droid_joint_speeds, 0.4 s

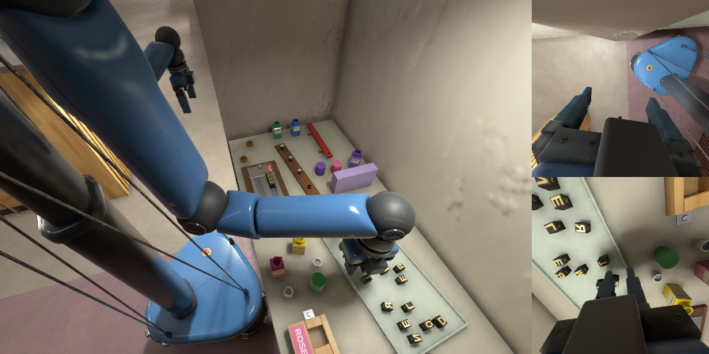R joints 42 3 98 0 -101 73, 357 -467 66, 0 1 -100, -90 43 0, 23. L joints 27 -15 130 0 -113 -62, 300 329 143, 1 1 -100, -56 -83 -1, 94. Torso joints 845. Base. Camera 91 -536 629, 34 57 -75, 82 -57 -6

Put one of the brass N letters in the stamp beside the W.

[0.45, 0.59, -0.77, -0.01, 0.18, -0.39, 0.76, 0.00, 0.00, 0.00, 0.00, 0.00, 0.00, 0.00, 0.000, 0.000, 0.000, 0.000]
